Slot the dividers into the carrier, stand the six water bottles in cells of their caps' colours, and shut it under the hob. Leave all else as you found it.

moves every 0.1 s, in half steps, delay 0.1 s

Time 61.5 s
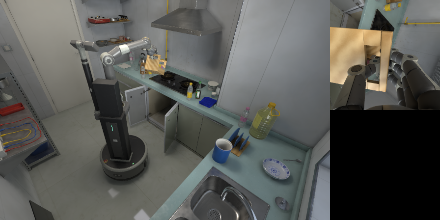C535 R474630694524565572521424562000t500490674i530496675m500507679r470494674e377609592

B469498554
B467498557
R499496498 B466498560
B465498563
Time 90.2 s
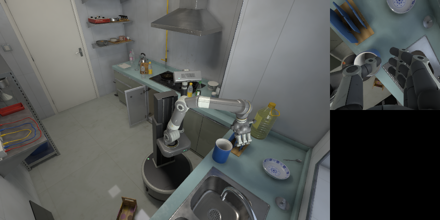C535 R637692440521598496516493402019t500478676i530520678m500520678r470521678e541655490

R573522595497458512500
R574520593496458513500
R572522591494460513500
R568522583495464511500
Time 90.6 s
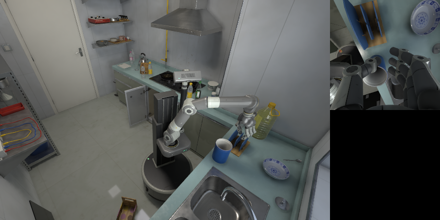C535 R653697461512599498547492412019t500478676i530520678m500520678r470521678e554659487

R562522569498470508500
R556528551498478506500
R556538530499486504500
R553542513499492502500
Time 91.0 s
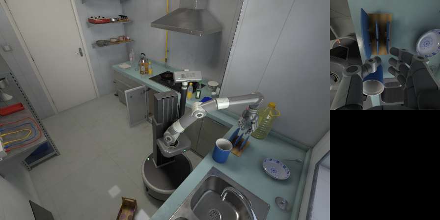C535 R667703477505600496567494426019t500478676i530520678m500520678r470521678e571666488

R544540500
R530528496
hold
R502502499
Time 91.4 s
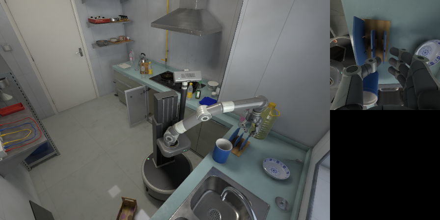C535 R677711479504600496570495429019t500478676i530520678m500520678r470521678e580673487

hold
hold
R500522500e493498488
R498544501
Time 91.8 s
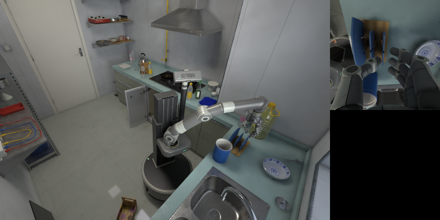C535 R677712478504600496570494429019t500478676i530520678m500520678r470521678e580673486

R498556499
R499556502500502500500
R499550502
R500542500
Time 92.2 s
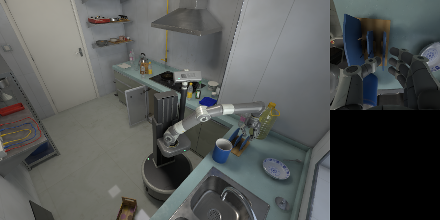C535 R677724479504600496569495428019t500478676i530520678m500520678r470521678e577671484

R498536499
R500532500
R500518500
hold
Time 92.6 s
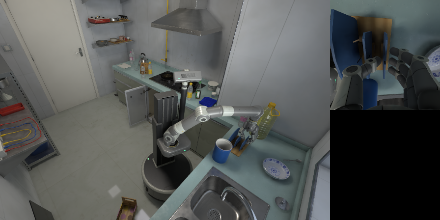C535 R677732479504600496569495428019t500478676i530520678m500520678r470521678e576671483

hold
hold
Rt500504500i500495500m500496500r500496500
R500496500t500505500m500495500r500495500
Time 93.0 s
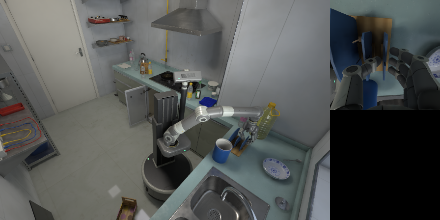C535 R677732479504600496569495428019t500478676i530520678m500520678r470521678e576671483

R500482500t500505500i500494500m500495500r500495500
R500470500t500505500i500494500m500494500r500495500
R500462500t500505500i500494500m500495500r500495500
R498460499t500505500i500494500m500494500r500495500
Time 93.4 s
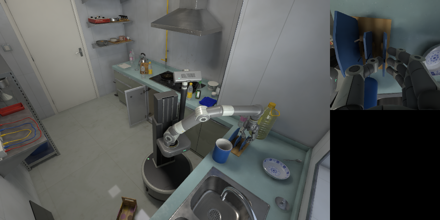C535 R677728479504600496569494428007t500484676i530513678m500514678r470515678e576671483

R493458490t500505500i500494500m500494500r500495500
R483456472501502502500t500505500r500494500
R467456445501504502500t500503499i500498499m500498499r500498499
R453458423500504500500t500511495i500494497m500493497r500494497
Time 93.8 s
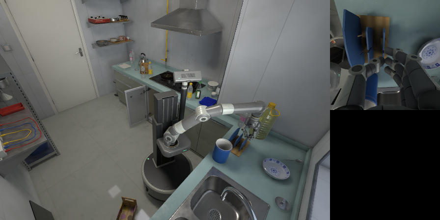C535 R674718474503600497569495427000t500488676i530507678m500509679r470509678e576671484

R437462412498504499500t500507497i500497499m500495498r500497499
R430468410498504499500t500503499i500499500m500496499r500500501
R423474410500506500500m500496499r500501501
R419478409500506500500
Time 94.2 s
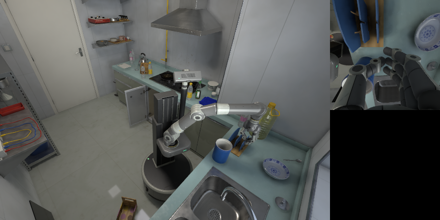C535 R658709452504600496565494425000t500490676i530504677m500509679r470506678e563664480

R415482416500506500500i500501500
R410484421499506502500t500502499
R404484426499506502500m500497498
R403486430499508502500
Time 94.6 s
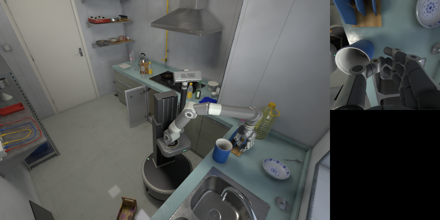C535 R638706434504600496562494422000t500489676i530505677m500509679r470506678e550659481

R400488435498508501500t500502499m500497499
R396492440498508499500
R390494447500508500500
R389494452499508502500
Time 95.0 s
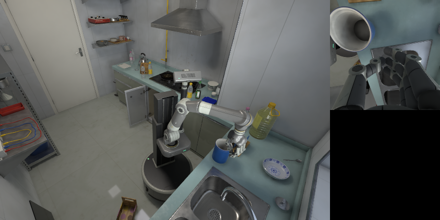C535 R618704421505600495557493418000t500490676i530505677m500510679r470506678e541656485

R387498458499510502500
R385502464499510502500
R384506470499510502500
R382510476499510502500
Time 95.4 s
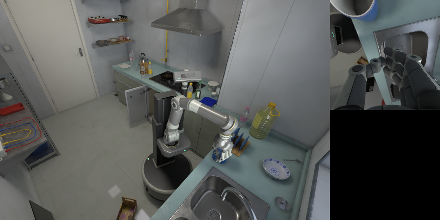C535 R593704412504600494552493415000t500489676i530505677m500509679r470506678e532653493

R381514479499510502500
R382520484500510500500
R385528489500512500500
R386534493499512502500
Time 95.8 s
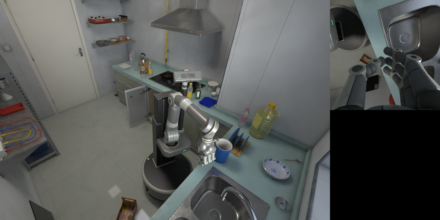C535 R566708408504600494544492411000t500489676i530505677m500509679r470506678e526652502

R387542496499512502500
R390550499499512502500
R394558500499512502500
R401566499499514502500
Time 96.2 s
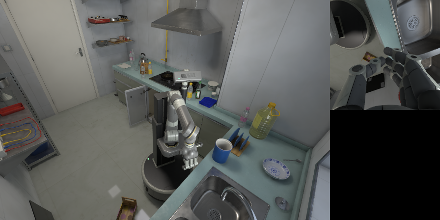C535 R541718407503600493536492407000t500489676i530505677m500509679r470506678e523652509

R404572500499514502500
R407576499498512501500
R411580500498510501500
R415584501500510500500
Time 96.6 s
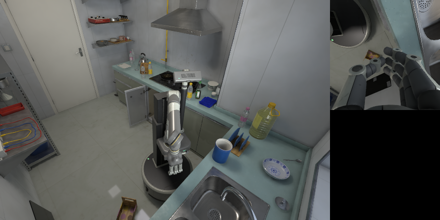C535 R517737407502600492526492404000t500489676i530505677m500509679r470506678e522652509

R416586502500512500500
R418588502499512502500
R420590503498510501500
R423592501498510501500
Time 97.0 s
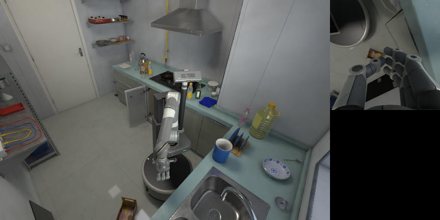C535 R501755407502600492519492402000t500489676i530505677m500509679r470506678e521652504

R422592503499510502500
R424594504499510502500
R424594504498510501500
R426594506498510501500e467516433
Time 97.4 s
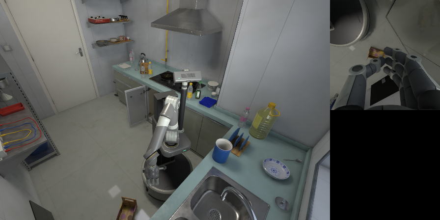C535 R483776407501600492511492401000t500489676i530505677m500509679r470506678e519653491

R428596507498508501500
R428596507498508501500
R429596507498510501500
R427596509498510501500
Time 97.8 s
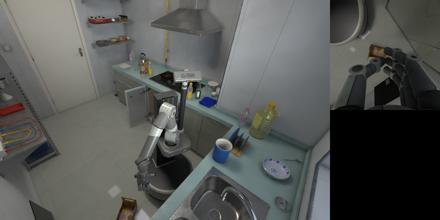C535 R467798409501600491504491400000t500489676i530505677m500509679r470506678e510658474

R428596511498508501500
R430596512498508501500
R432598512499508502500
R432598512498508501500
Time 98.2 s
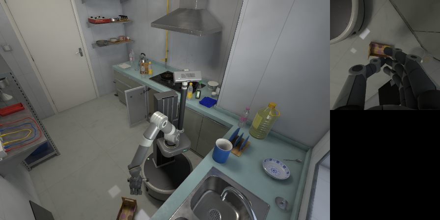C535 R451819412500600491497491400000t500489676i530505677m500509679r470506678e496669459

R434600515498508501500
R437600516498506501500
R440602514498506501500
R442604515498508501500
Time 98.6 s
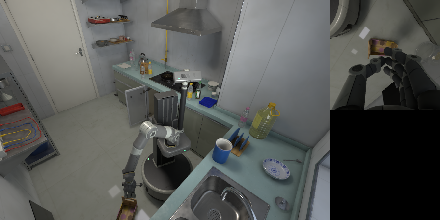C535 R434845417499600491490490401000t500489676i530505677m500509679r470506678e472688450

R446606514498506499500
R448608515498506499500
R453610514498506501500
R459612512
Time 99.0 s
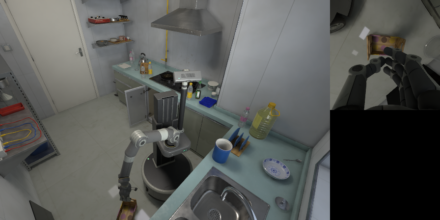C535 R424866420499600491486490401000t500489676i530505677m500509679r470506678e459704449

R466614509498504501500
R471616508
R478612506498502501500
R487602503
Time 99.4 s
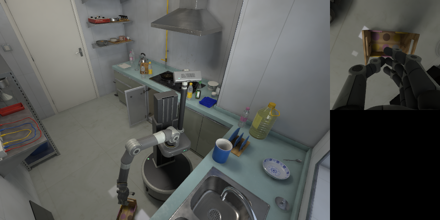C535 R416895423499600490483490402000t500489676i530505677m500509679r470506678e446733450

R492578500
R497552497
R499526498
R501508498499502502500
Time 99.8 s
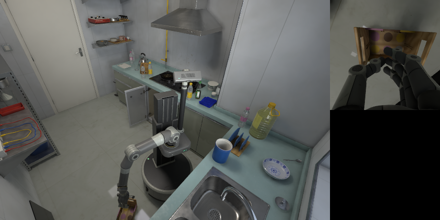C535 R415907424498599490483490402000t500489676i530505677m500509679r470506678e444745450

hold
hold
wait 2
R501498498
hold
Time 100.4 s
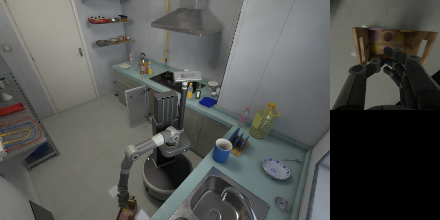C535 R415907424498599490482489402000t500489676i530505677m500509679r470506678e444746450

hold
hold
R502476499t500501499i500501500m500498499r500501500
R507446496t500499499i500503500m500500499r500503500
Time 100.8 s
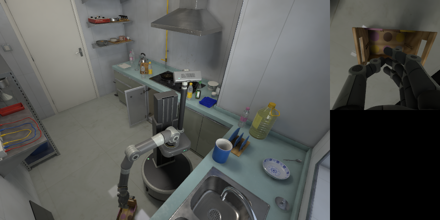C535 R415907423498599490482489402000t500489676i530505677m500509679r470506678e444745450

R512418493500498500500t500489500i500513501m500510499r500512500
R521400491t500488500i500515501m500510499r500513500
R533388486m500510500r500510501
R543386481501498498500m500505500e552392483
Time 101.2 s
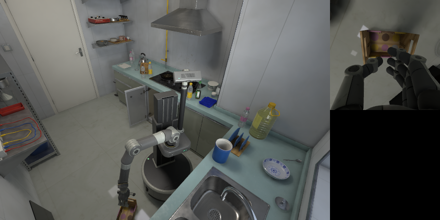C535 R420884421497599489483489402016t500479675i530519678m500519678r470518678e449722450

R551390479i500502500
R558394479502496499500r500501500
R564396478502496499500
R569398478502496499500
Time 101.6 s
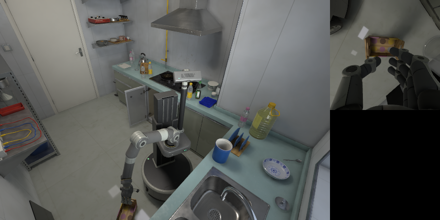C535 R432860417498599489486489402020t500477675i530520678m500521678r470520678e464700447

R570400478502496499500
R574402479501496498500
R576402482501494498500
R577404484502494499500
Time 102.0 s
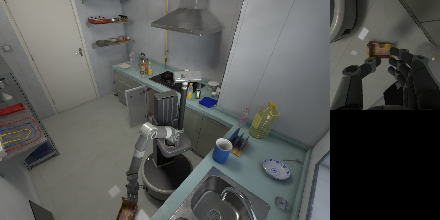C535 R449837412498599489489489401020t500477675i530521678m500521678r470520678e483681450

R580404483502494499500
R581406485502494499500
R580406489502494499500
R580404489502494499500
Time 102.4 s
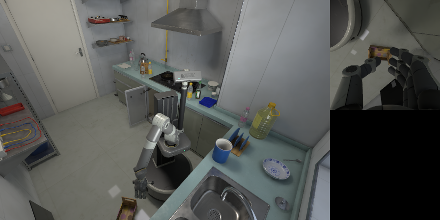C535 R466816410499599490494490401021t500477675i530521678m500521678r470520678e504666459

R578402488502492499500
R577404490502492499500
R579404493502492499500
R579402493502490499500
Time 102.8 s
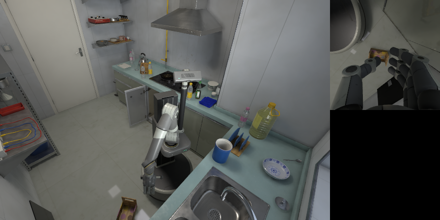C535 R482797408500600490499490400021t500477675i530521678m500521678r470520678e515658472

R578402495502490501500
R578404495502492501500
R580404495502490499500
R580404495502490499500
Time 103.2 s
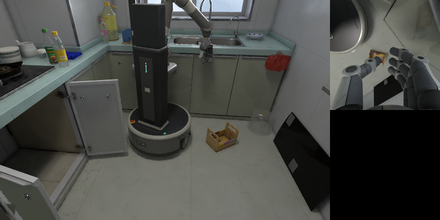C532 R585618665508600505576491565021t500477675i530521678m500521678r470520678e502497629

R454406567500490503500
R450408570500488503500
R449410571500488503500
R446410570500490503500
